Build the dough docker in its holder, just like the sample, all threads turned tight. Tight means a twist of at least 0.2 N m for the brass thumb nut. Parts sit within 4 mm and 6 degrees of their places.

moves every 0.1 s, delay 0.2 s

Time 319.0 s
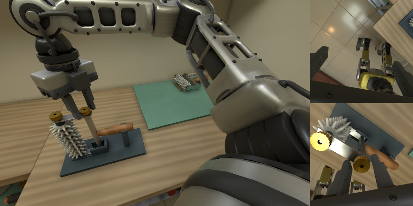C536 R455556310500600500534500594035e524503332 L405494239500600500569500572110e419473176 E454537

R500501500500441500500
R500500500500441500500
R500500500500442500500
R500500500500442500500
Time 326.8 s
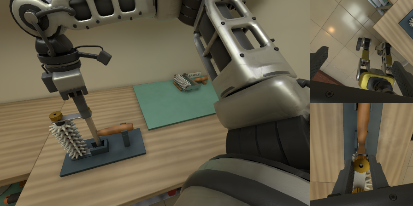C536 R455556310500600500554500416026e525492327 L405494239500600500569500572110e419473176 E454537

hold
hold
hold
R500500500500500500515
hold
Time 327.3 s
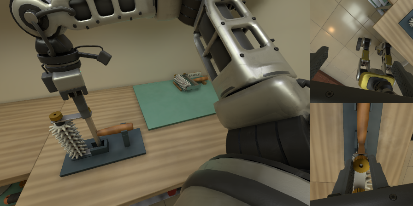C536 R455556310500600500555500417026e525492327 L405494239500600500569500572110e419473176 E454537

hold
hold
R500499500
R501494500
R503488502
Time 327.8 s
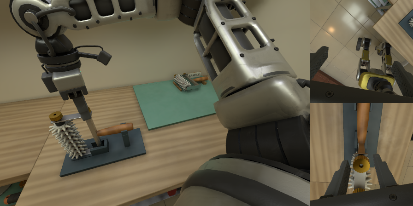C536 R455556310500600500555500417041e525492327 L405494239500600500569500572110e419473176 E454537

R511482506
R522478511
R535479518
R544483523
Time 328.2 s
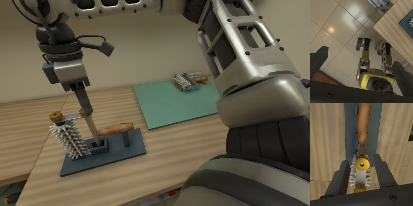C536 R458550312500600500555500416041e528491327 L405494239500600500569500572110e419473176 E454537

R548485525
R547486524
R541487521
R534490517
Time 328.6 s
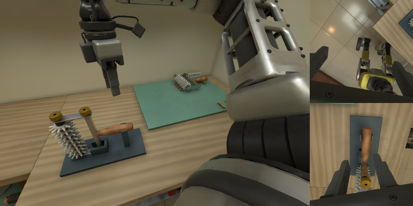C536 R477542321499600500555500416041e546493329 L405494239500600500569500572110e419473176 E454537

R523493512
R514496507
R506498503
hold
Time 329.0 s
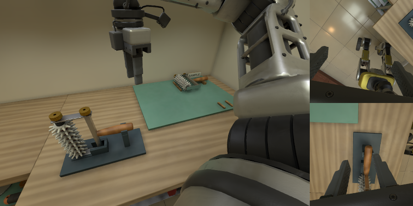C536 R489538328499600500555500416041e560498329 L405494239500600500569500572110e419473176 E454537

R500500501
hold
hold
hold
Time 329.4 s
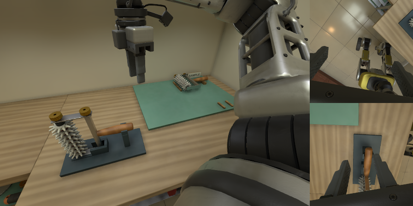C536 R490538328500600500555500417041e561499329 L405494239500600500569500572110e419473176 E454537

hold
hold
hold
hold
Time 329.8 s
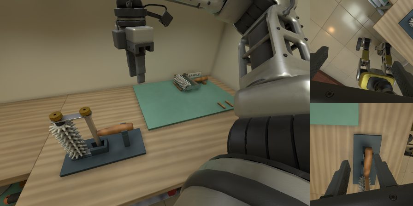C536 R490538328500600500555500416041e561499329 L405494239500600500569500572110e419473176 E454537

done
